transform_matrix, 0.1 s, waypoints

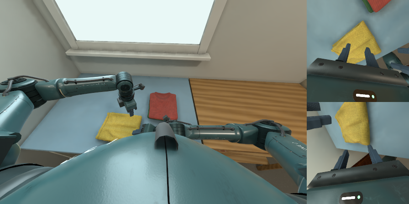R 276 88 120, 13 72 -68, -8 -68 -73, 58. L 402 164 143, 1 8 -100, -83 -56 -5, 44. Base. Head 5 52. Camera 104 7 616, 61 5 -79, 9 -100 0
right matrix: 0.989 -0.081 0.126 0.276 -0.147 -0.680 0.718 0.088 0.028 -0.728 -0.685 0.120; gripper: 0.058
left matrix: 0.560 -0.828 0.006 0.402 -0.826 -0.558 0.085 0.164 -0.067 -0.053 -0.996 0.143; gripper: 0.044
base: 0.000 0.000 0.000
head: 0.088 0.907

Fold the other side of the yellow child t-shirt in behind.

right matrix: 0.989 -0.081 0.126 0.277 -0.147 -0.681 0.718 0.088 0.028 -0.728 -0.685 0.120
left matrix: 0.432 -0.902 0.004 0.407 -0.898 -0.429 0.100 0.162 -0.089 -0.047 -0.995 0.143
